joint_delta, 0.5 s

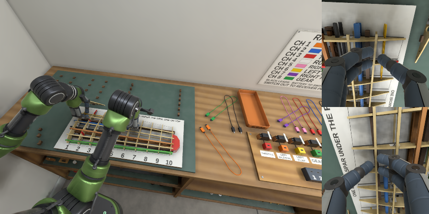R joints 9 7 118 13 -87 164, 531 -263 74, 0 1 -100, -98 -20 0, 6, tips 0 -12 145, 12 11 146, -12 11 146. L joints -36 12 111 -27 -92 -145, 497 -16 76, 0 1 -100, 99 14 0, 6, tips 0 12 145, 12 -11 146, -12 -11 146. Torso joints 619. Base. Camera 225 -468 650, 59 17 -79, 33 -94 4

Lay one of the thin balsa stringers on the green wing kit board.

R502483490502532498501t500500500i500500500m500500500 L500488488500521511501t500500500i500500500m500500500 B500500500
